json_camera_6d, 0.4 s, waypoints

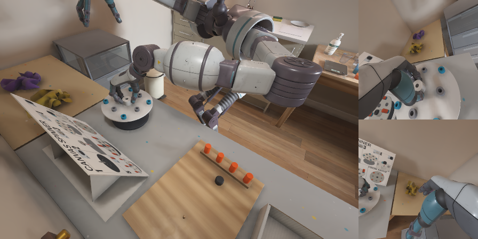R -344 -443 737, -5 69 72, -87 32 -37, 119, tips 21 -14 152, 30 130 154, 6 130 155. L -235 -92 746, -7 69 72, 99 12 -2, 28, tips 21 -35 153, 34 -84 154, 9 -83 154. Camera 1405, 6 -69 -72
{"right": {"position": [-0.344, -0.443, 0.737], "rotation": [0.483, 0.651, -0.585, -0.874, 0.317, -0.369], "gripper": 0.119, "thumb": [0.021, -0.014, 0.152], "index": [0.030, 0.130, 0.154], "middle": [0.006, 0.130, 0.155]}, "left": {"position": [-0.235, -0.092, 0.746], "rotation": [0.104, -0.712, 0.695, 0.992, 0.124, -0.022], "gripper": 0.028, "thumb": [0.021, -0.035, 0.153], "index": [0.034, -0.084, 0.154], "middle": [0.009, -0.083, 0.154]}}

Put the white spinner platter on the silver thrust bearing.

{"right": {"position": [-0.343, -0.444, 0.738], "rotation": [0.483, 0.651, -0.585, -0.874, 0.316, -0.369], "gripper": 0.119, "thumb": [0.021, -0.014, 0.152], "index": [0.030, 0.130, 0.154], "middle": [0.006, 0.130, 0.155]}, "left": {"position": [-0.236, -0.072, 0.767], "rotation": [0.104, -0.711, 0.695, 0.992, 0.124, -0.021], "gripper": 0.016, "thumb": [0.021, -0.033, 0.153], "index": [0.034, -0.085, 0.154], "middle": [0.009, -0.084, 0.154]}}
